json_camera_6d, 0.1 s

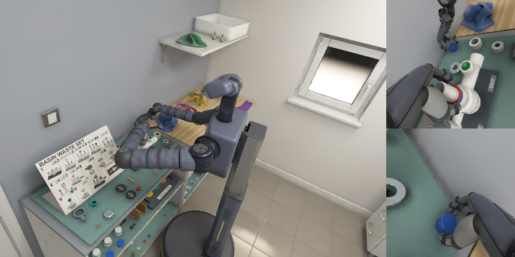R -388 0 1809, -15 81 57, -99 -14 -6, 46, tips 15 16 125, 24 77 125, 6 78 125, -10 40 66, -22 39 60. L -321 84 1514, -14 81 57, 30 58 -75, 38, tips 15 -20 124, 24 -73 126, 6 -74 125, -10 -41 59, -21 -40 54. Base. Camera 1131, 14 -81 -57
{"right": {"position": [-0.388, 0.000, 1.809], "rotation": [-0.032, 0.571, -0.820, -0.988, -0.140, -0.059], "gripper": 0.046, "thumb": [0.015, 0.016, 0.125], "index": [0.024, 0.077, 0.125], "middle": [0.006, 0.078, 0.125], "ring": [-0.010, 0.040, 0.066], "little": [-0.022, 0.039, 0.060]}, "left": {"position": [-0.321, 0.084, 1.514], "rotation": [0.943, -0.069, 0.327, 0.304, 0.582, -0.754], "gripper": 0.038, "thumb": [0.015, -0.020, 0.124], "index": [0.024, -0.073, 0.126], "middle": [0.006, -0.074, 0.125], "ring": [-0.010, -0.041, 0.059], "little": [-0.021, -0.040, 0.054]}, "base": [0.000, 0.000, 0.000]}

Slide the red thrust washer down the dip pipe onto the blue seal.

{"right": {"position": [-0.388, 0.000, 1.810], "rotation": [-0.030, 0.573, -0.819, -0.988, -0.141, -0.062], "gripper": 0.025, "thumb": [0.015, 0.027, 0.125], "index": [0.024, 0.065, 0.125], "middle": [0.006, 0.066, 0.125], "ring": [-0.010, 0.040, 0.067], "little": [-0.021, 0.038, 0.060]}, "left": {"position": [-0.321, 0.084, 1.514], "rotation": [0.948, -0.059, 0.313, 0.288, 0.583, -0.760], "gripper": 0.042, "thumb": [0.016, -0.018, 0.124], "index": [0.024, -0.075, 0.126], "middle": [0.006, -0.076, 0.125], "ring": [-0.010, -0.041, 0.060], "little": [-0.021, -0.040, 0.053]}, "base": [0.000, 0.000, 0.000]}
